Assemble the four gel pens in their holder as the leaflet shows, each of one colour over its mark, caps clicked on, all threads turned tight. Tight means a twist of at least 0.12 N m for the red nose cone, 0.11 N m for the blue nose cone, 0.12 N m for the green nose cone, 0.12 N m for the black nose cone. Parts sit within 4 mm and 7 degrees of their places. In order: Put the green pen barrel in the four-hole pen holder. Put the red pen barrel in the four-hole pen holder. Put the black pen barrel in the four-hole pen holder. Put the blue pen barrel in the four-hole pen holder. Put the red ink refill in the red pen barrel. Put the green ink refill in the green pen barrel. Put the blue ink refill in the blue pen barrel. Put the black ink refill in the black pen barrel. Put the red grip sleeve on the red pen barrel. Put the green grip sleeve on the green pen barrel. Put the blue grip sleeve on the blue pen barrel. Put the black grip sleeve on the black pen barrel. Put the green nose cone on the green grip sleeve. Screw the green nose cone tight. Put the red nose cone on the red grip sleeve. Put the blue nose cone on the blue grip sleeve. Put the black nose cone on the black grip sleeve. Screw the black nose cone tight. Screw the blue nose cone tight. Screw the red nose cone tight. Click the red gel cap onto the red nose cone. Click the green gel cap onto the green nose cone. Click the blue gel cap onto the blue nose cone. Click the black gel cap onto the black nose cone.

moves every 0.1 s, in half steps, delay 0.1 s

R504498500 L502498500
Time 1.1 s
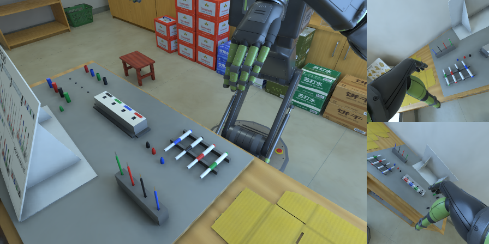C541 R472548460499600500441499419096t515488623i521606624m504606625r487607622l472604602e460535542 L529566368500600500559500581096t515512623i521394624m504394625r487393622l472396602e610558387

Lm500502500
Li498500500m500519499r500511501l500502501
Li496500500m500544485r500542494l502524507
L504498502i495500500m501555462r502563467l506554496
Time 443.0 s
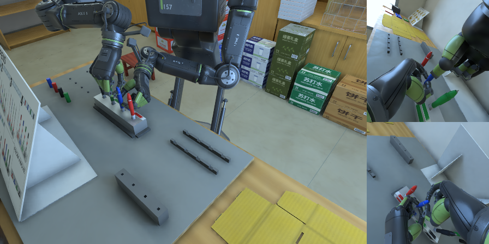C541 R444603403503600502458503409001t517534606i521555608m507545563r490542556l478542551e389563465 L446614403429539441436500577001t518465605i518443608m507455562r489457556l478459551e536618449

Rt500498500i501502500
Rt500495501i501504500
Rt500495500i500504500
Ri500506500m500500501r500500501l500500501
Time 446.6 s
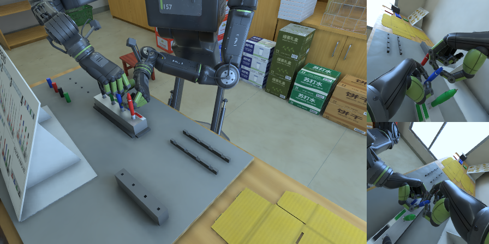C541 R445604403502600502587500451001t517534606i520556608m507544567r490540559l479540553e382557473 L445614403429538441436501577001t518465606i519444608m507455562r489457556l478459551e536617449

R502500502502584502500e491508517
R504500502500586502500t502507496m500501498r499501499e504536504
R502500504502590504500
R502500502502594504500r499501499l500501499
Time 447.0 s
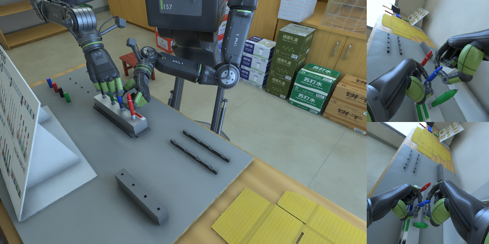C541 R445603403503600502542501409001t517534606i520556608m507544564r490542557l479541552e380558477 L445614403429539441436500577001t518465606i519444608m507455562r489457556l478459551e536617449

R504500502502596504500
R504500502502596504500
R504498502502576504500t501503498i500495497e538498447
R504498500502538502500t500500501i500499500l500499501
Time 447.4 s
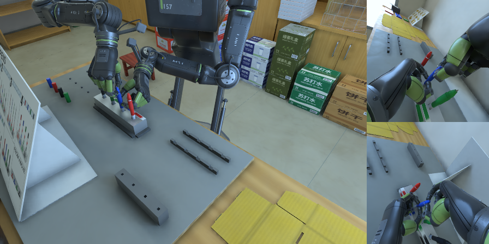C541 R444603403503600502483503402001t517534606i520556608m507545563r490542556l478542551e386561469 L445614403429539441436500577001t518465606i519444608m507455562r489457556l478459551e536617449

Rt500498500i500502500
R502500502500502502500t500495500i500504500
Rt500495501i500504500
R502498502t501498500i500505500m500500501r500499501
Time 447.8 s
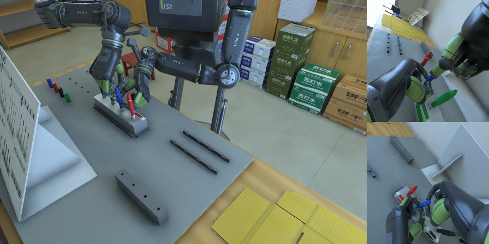C541 R445604403503600502458503409004t517532606i520558608m507545563r489542556l478541552e389561465 L445614403429538441437500577001t518465606i519444608m507455562r489457556l478459551e536617449

Rt501501500i499503500m500499505r500499504l501499504
Rm500498507l501499503
R502498500500476500500i498500500m500499507r500499507l501498503
R502498500498432498500m500500506l501499504
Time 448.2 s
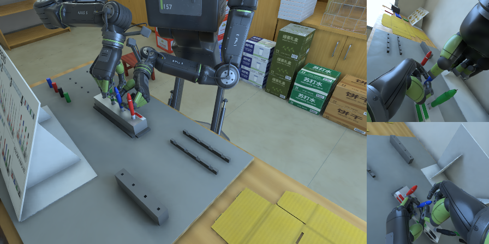C541 R445604403503600502458503409007t518531606i519563608m507544568r490541560l478540554e389561465 L445614403429538441436500577001t518465606i519444608m507455562r489457556l478459551e536617449

R502498500498404496500r500499505
R500498500496400496500l500501503e462482553 Lt501488494i503512493
R502498500494404496500l500500501e473474538
R502496500494410496500m499500501l500500501
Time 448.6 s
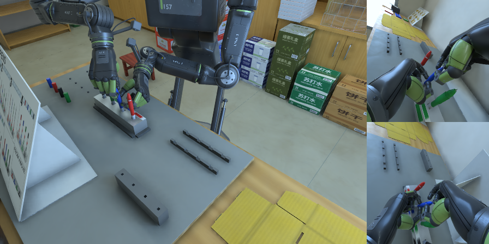C541 R445604403502600503507503400007t518531606i518563608m507543573r490540565l479539558e381559475 L445614403429538441436501577001t518465606i519444608m507455562r489457556l478459551e536617449

R502496498496414496500
R504496498496414496500m500500501
R506496500496414498500
R504496500496412498500
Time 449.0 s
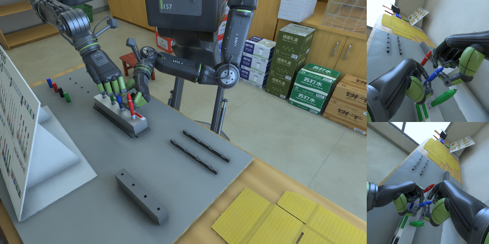C541 R445604403502600502573500431007t518531606i518563608m506543574r490540566l478539559e380557476 L445614403429538441436501577001t518465606i518444608m507455562r489457556l478459551e536617449

R504498500496402498500
R506500500496394496500
R506498502496390498500
R506498504496390498500i501494500
